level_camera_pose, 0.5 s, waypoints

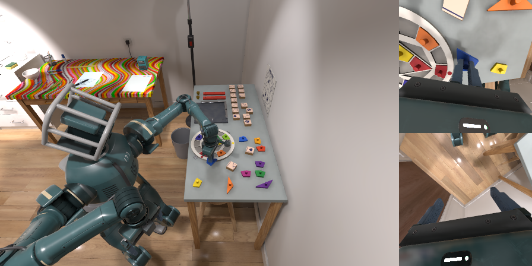R -197 684 250, 0 100 0, 53 0 85, 110. L 23 891 709, 1 100 -2, -43 -1 -90, 12. Base. Camera 967, -3 70 71, 100 4 0
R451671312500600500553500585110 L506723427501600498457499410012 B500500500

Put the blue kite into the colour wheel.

L506723444501600496514496401000
